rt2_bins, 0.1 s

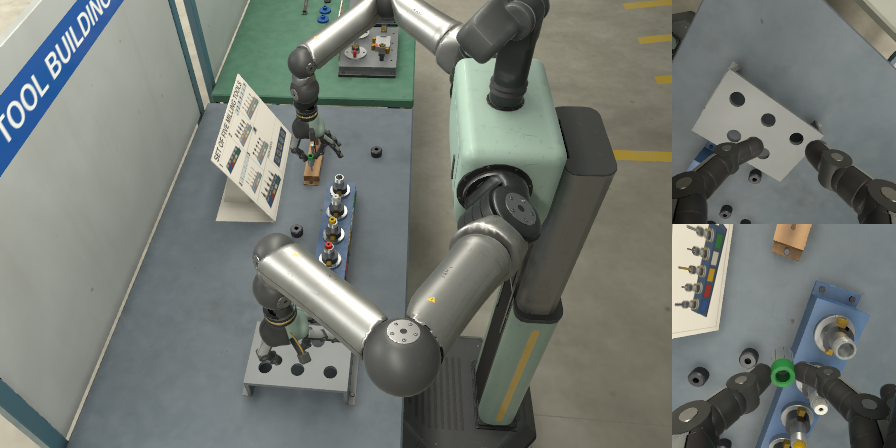R 498 -337 223, 1 0 -100, -93 -36 -1, 14, tips 0 -18 145, 23 90 139, 0 14 147, -23 83 143. L 452 350 315, 1 0 -100, 85 52 1, 32, tips 0 26 145, 23 -103 129, 0 -24 146, -23 -102 129. Base. Camera 259 891 1346, 9 -65 -75, -99 -9 -5

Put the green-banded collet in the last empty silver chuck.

0 113 127 125 128 128 109 255 128 128 128 128 127 129 128 128 128 128 127 128 128 128 128 128 128 128 190 128 128 128 128 128 128 128 128 128 128 128 128 128 128 128
